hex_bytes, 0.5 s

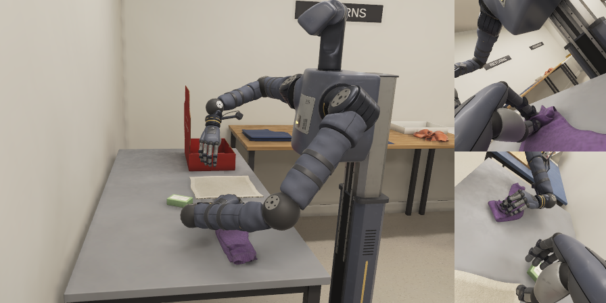R -38 434 1505, 0 100 0, -9 0 -100, 40, tips 15 19 124, 21 74 125, 4 75 126, -13 75 121, -28 76 110. L 65 555 1261, 48 71 52, -47 71 -52, 0, tips 17 -40 125, 23 -55 127, 8 -53 127, -12 -47 122, -28 -49 109. Base. Camera 586, 1 25 97, 100 -3 0

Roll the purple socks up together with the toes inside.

8008008008008008009428008008008008008008008008008008008008008008008037DF7BA800800800ADD7BAB0493781D5D98927F86708537F57108007FC700803800800800
